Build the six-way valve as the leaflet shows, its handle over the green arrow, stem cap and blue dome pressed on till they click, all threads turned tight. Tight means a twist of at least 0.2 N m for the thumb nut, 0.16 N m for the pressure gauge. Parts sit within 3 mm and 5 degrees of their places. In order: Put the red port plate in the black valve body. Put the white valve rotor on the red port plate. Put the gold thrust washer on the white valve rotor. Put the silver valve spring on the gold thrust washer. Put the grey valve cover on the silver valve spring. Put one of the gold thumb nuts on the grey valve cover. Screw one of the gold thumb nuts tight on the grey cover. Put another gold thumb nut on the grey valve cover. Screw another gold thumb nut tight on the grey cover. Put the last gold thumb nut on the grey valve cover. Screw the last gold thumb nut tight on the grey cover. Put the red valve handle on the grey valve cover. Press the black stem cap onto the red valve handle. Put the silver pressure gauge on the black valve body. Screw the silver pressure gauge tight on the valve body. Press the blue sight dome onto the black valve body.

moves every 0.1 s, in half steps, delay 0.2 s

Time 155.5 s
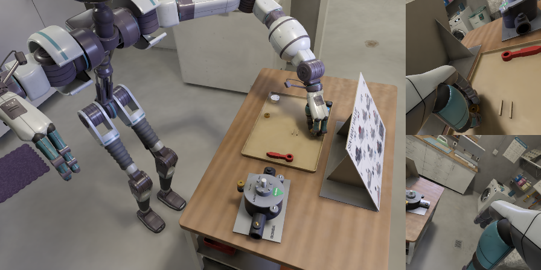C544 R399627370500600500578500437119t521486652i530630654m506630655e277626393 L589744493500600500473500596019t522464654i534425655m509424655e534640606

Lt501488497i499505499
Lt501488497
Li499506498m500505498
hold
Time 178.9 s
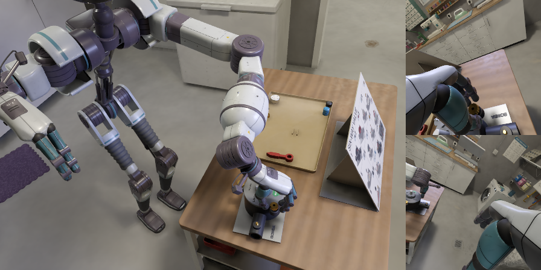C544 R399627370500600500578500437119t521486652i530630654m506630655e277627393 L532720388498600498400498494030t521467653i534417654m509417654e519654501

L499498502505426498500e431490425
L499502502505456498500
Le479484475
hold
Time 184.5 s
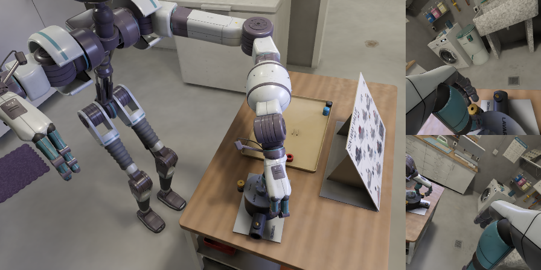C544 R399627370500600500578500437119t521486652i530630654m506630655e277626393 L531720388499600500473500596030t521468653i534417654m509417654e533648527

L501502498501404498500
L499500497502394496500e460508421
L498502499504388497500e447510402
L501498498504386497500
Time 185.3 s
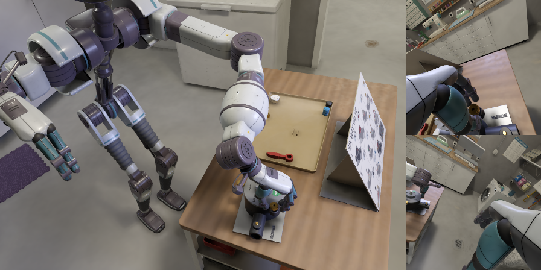C544 R399627370500600500578500437119t521486652i530630654m506630655e277626393 L532720388498600498400498492030t521467653i534417654m509417654e519651501

L497502501505430498500e432494428
L496502503505460498500
hold
Le493494492
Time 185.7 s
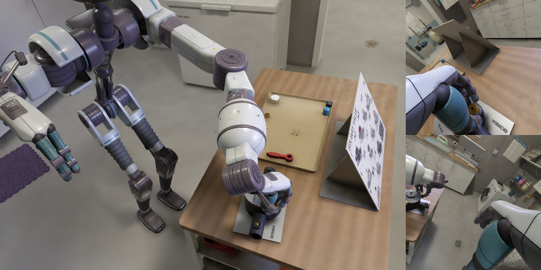C544 R399627370500600500578500437119t521486652i530630654m506630655e277627393 L531720387499600499428498431030t521467653i534417654m509417654e504654483

hold
hold
hold
hold
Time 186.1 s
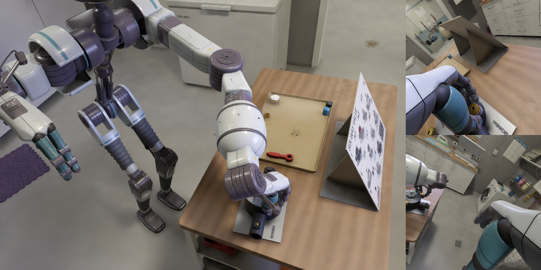C544 R399627370500600500578500437119t521486652i530630654m506630655e277626393 L531720388500600500433500426030t521467653i534417654m509417654e501652480

Lt500499500m500501500
L502498501500502500500t500496500i500504500m500504500
L502500501500506500500
L500500500500510500500t500496500i500504500m500504500
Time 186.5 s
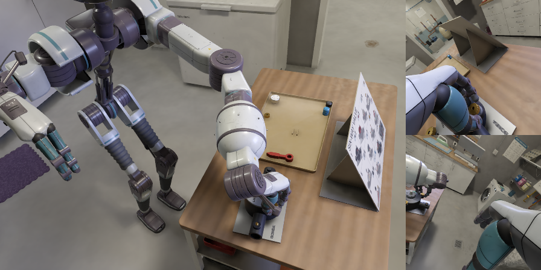C544 R399627370500600500578500437119t521486652i530630654m506630655e277626393 L531720388500600500433500426030t521467653i534417654m509417654e501652480

L498500499500516500500t500497500i500504500m500504500
L500500500500528500500t500502500i500504500m500504500
L502500501500556500500i500504500m500501500
L502500501499586502500t499500500i499500500e574478575
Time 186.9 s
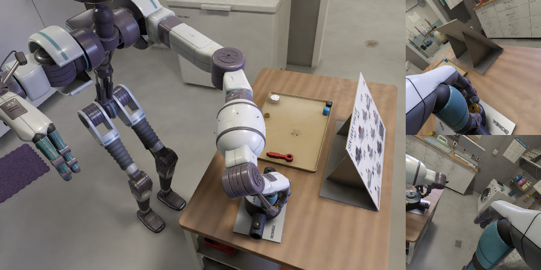C544 R399627370500600500578500437119t521486652i530630654m506630655e277626393 L531720388500600500428500431021t522463653i534422654m509422654e503652481

L501500503499600502500t500493499i499501499m500502499
L499500502497602501500t501488498i499503499m500505499e577472594
L499500502497604501500t501487497i500505499m499505498
L500500500498604504500e563480596
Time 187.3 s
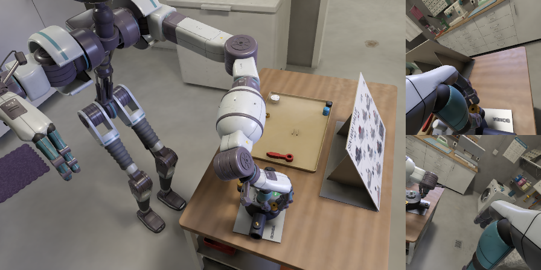C544 R399627370500600500578500437119t521486652i530630654m506630655e277626393 L531720388500600501401501485019t521463653i533424654m509423654e515648494

L502500501498604504500t500488497i499506498m500506498
L502500501498602504500t500489497m500506498e545490587
L502500501496594503500i499506498
L502500501496588503500e526482554
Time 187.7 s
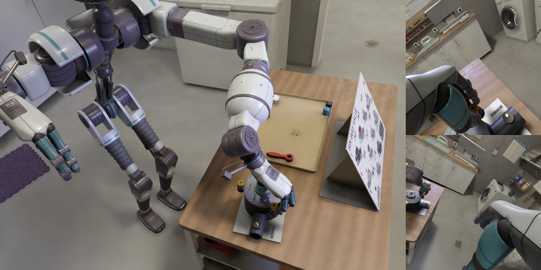C544 R399626370500600500578500437119t521486652i530630654m506630655e277626393 L531720388501600502412500548017t522461653i534424654m508424654e527644512

L502500501498578504500
L503498499498570504500e511492526
L501500498498562504500
L501498498498560504500
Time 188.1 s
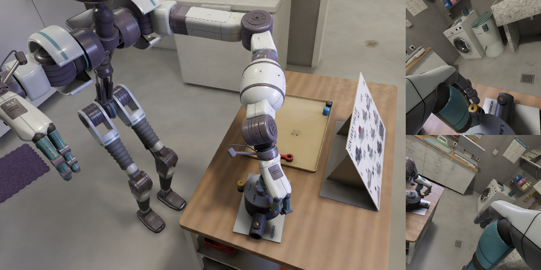C544 R399627370500600500578500437119t521486652i530630654m506630655e277626393 L531720388501600501463499593016t522461653i534425654m509424654e533641524

L501498498498560504500
L501498498498560504500
L501498498499560502500
L499498497499566502500e476570469
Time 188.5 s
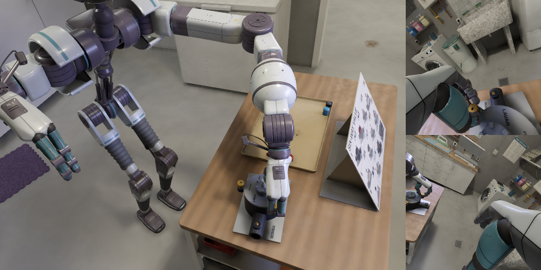C544 R399627370500600500578500437119t521486652i530630654m506630655e277627393 L531720388501600500506500600016t522461653i534425654m509424654e533644526

L500496496500572500500e461588450
L499498497502576501500e451572429
L499498497502582501500
L499498497502588501500t498488497
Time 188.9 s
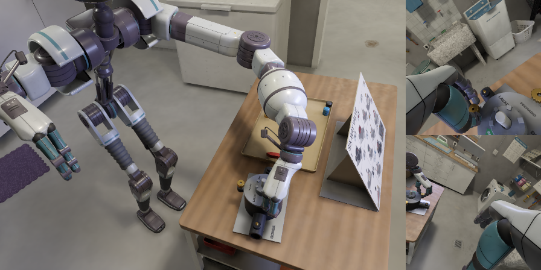C544 R399626370500600500578500437119t521486652i530630654m506630655e277626393 L532720388501600499546500589016t523462653i534425654m509425654e529658520

L499498497502564501500
hold
L499498497503506499500
hold
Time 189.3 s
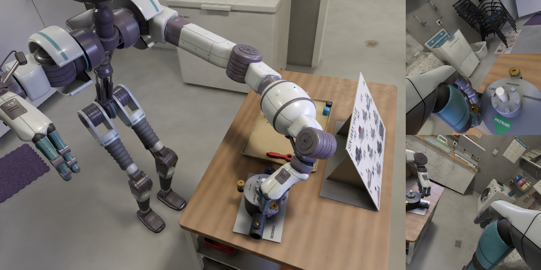C544 R399627370500600500578500437119t521486652i530630654m506630655e277627393 L532720388499600499586501551016t523462653i534425654m509425654e518661502

hold
L499498497503498499500t498490497i499504499m500503499
L499498497503494499500t499496499i500502500m500501500
L499498497501486498500t500501500i500499500m500499500
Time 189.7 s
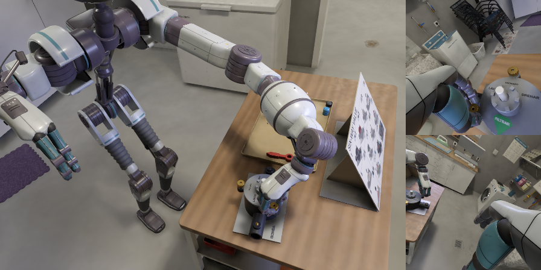C544 R399626371500600500578500437119t521486652i530630654m506630655e277627393 L532720388500600499587501550016t523462653i534425654m509425654e517660501

L498498499500476500500e521500533
L498498499500450500500e541500564
L500500500502428501500t500500499i500499500m500499500
L498502504499418502500t500501500i500497500m500497500e551500592
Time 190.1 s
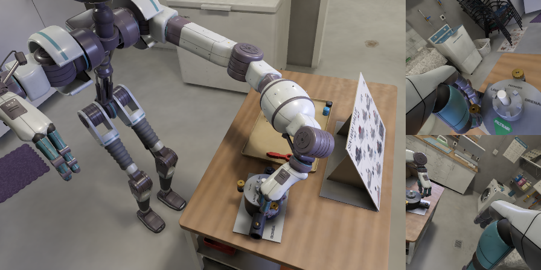C544 R399627370500600500578500437119t521486652i530630654m506630655e277626393 L531720388500600500579500561020t523464653i534424654m509424654e519661504

L499498502497422501500t500504500i500494500m500494500
L499498502497428501500m500494500
L497502501497432501500t499502500e526470545
L498502499497432501500t499500500e522456532
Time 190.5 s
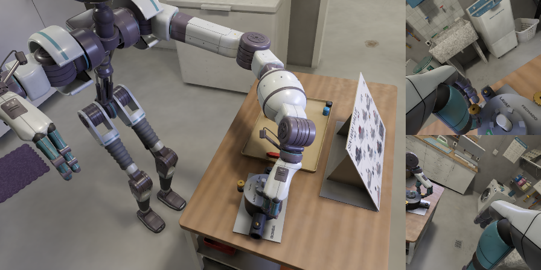C544 R399627370500600500578500437119t521486652i530630654m506630655e277626393 L532720388501600501542499591024t522466653i534421654m509421654e528659520

L500500500498434499500i500499500
L499500502500434500500t500499500
L499502502500432500500
L501500498499428497500e496488487
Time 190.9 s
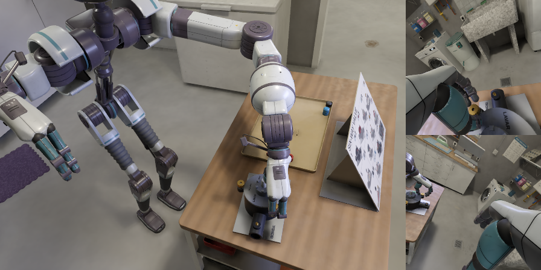C544 R399627370500600500578500437119t521486652i530630654m506630655e277626393 L531720388500600500495500600030t521468653i534418654m509417654e532652527

L501500498499424497500
L499498497501416498500
L500502500503404499500e473506436
L499500497502392496500
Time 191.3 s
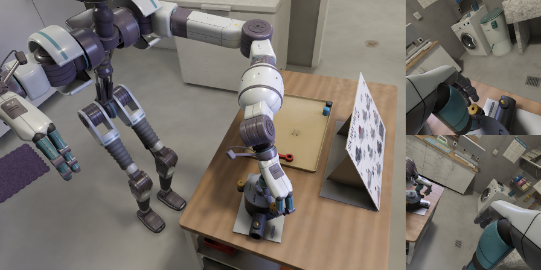C544 R399626370500600500578500437119t521486652i530630654m506630655e277626393 L531720388499600500448500585030t521467653i534417654m509417654e532650525

L502498496502386496500e447506402
L499500497504386497500
L501498498504386497500e425514389
L498502499505386496500
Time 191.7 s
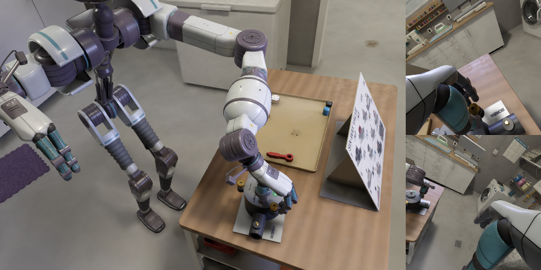C544 R399627370500600500578500437119t521486652i530630654m506630655e277626393 L531720388498600499404499529030t521467653i534417654m509417654e525652511

L501500498505384496500
L498500499505402498500e411504402
L497500501505432498500e435484430
L499498502504462497500
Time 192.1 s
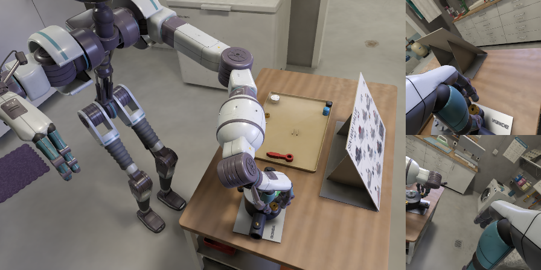C544 R399627370500600500578500437119t521486652i530630654m506630655e277626393 L532720388499600498418498443030t521467653i534417654m509417654e510657490

hold
hold
hold
hold
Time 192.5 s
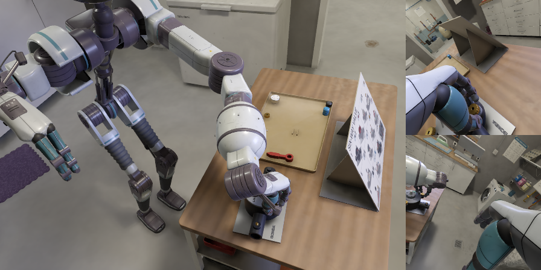C544 R399627370500600500578500437119t521486652i530630654m506630655e277626393 L531720388500600499433500426030t521467653i534417654m509417654e501655480

Lt500496500i500502500m500503500e503488499
L500500500500504500500t500495500i500504500m500504500
L500498500500506500500t500495500e507482504
L499500502500508500500t500495500i500504500m500504500e509484505
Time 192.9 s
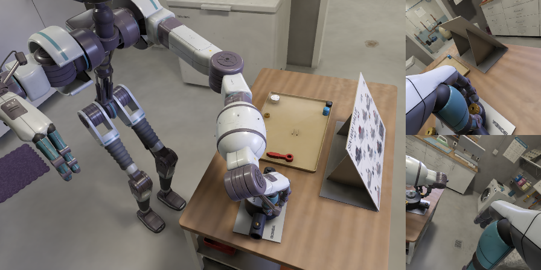C544 R399627370500600500578500437119t521486652i530630654m506630655e277627393 L531720388500600500433500426027t522465653i534418654m509419654e501654480

L500498500500516500500t500501500i500504501m500504501
L501502503500528500500i500504500m500504500
L502500501500558500500i500505500m500499500
L500500500499586502500i500507500e572478574
